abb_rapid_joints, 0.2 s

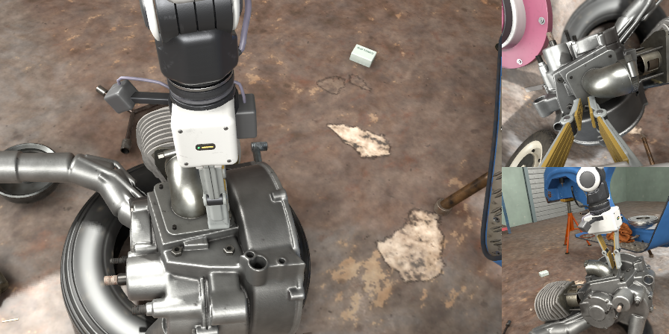R joints 35 102 69 -46 16 99, 362 -306 337, -14 -14 -98, 99 0 -15, 13. Camera 24 -275 871, 60 -11 -79, -4 -99 10
MoveAbsJ [35.1,102.3,68.8,-45.7,15.8,99.2], vmax, fine, tool0;
g_MoveTo 13.0;

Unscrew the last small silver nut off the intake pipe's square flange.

MoveAbsJ [36.4,102.2,68.2,-37.8,15.9,70.5], vmax, fine, tool0;
g_MoveTo 7.1;
